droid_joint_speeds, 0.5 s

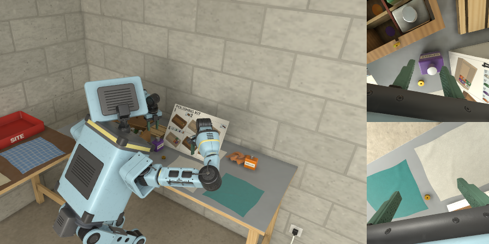R joints 145 66 -81 116 112 -112 55, 411 -329 193, 0 0 -100, 1 100 0, 110. L joints 141 36 -86 107 109 -99 -31, 461 140 155, 0 0 -100, 97 -26 0, 50. Torso joints 328. Base. Camera -644 -1161 1137, 64 60 -48, 70 -71 6

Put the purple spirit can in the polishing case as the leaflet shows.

[0.00, 0.00, 0.00, 0.00, 0.00, 0.00, 0.00, 0.00, -0.11, -0.19, -0.06, -0.07, -0.13, 0.12, 0.22, 0.55, 0.000, 0.000, 0.000, 0.000]
